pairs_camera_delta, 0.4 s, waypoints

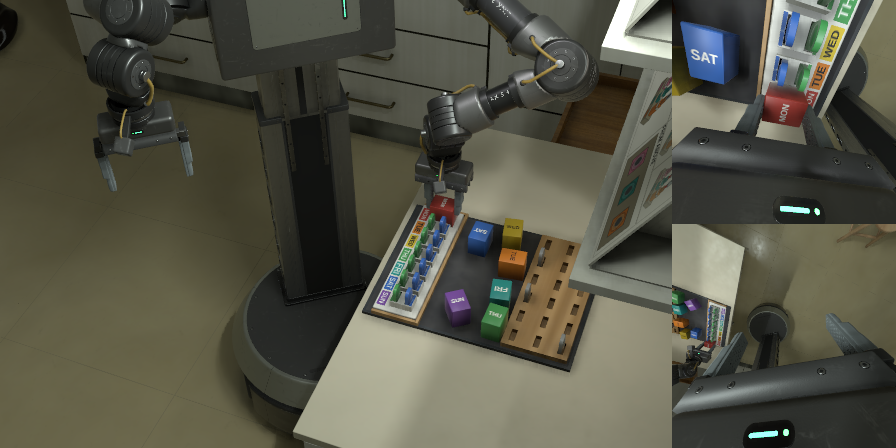R -292 -78 1622, 7 70 72, -97 20 -10, 110. L 227 -40 2173, 7 69 72, -92 -24 32, 51. Base. Camera 1606, -7 -70 -71

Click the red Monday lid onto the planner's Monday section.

R: position x=+0 y=+0 z=+0 | L: position x=+0 y=+2 z=+1 rotation rx=-0.4 ry=-0.2 rz=+0.2 grip=+12 | base forward=+0 left=+0 turn_left=+0.0
